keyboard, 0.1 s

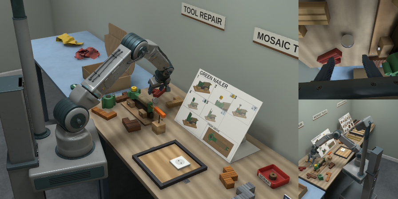R 34 898 1767, -22 84 49, -88 5 -48, 62. Base. Camera 980, 0 48 88, 100 0 0

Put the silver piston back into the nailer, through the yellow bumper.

> d1 f4 e2 j1
